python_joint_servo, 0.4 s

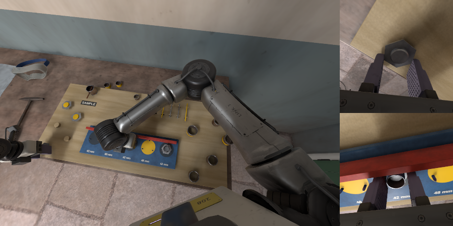R joints 82 -3 -99 104 81 -84 136, 335 131 54, -1 0 -100, -47 -88 1, 34. L joints 93 81 -113 102 86 -71 24, 423 514 35, 0 0 -100, 3 -100 0, 40. Torso joints 315. Base. Head -19 69. Camera 213 -18 588, 34 -12 -93, -33 -95 0
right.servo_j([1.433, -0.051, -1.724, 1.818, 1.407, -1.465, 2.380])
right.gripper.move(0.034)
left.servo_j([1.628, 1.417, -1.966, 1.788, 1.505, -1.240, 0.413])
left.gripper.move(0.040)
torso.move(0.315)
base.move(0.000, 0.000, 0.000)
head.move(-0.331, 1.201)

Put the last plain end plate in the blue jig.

right.servo_j([1.480, -0.035, -1.699, 1.854, 1.454, -1.480, 2.394])
right.gripper.move(0.035)
left.servo_j([1.667, 1.431, -1.932, 1.824, 1.518, -1.310, 0.430])
left.gripper.move(0.030)
torso.move(0.313)
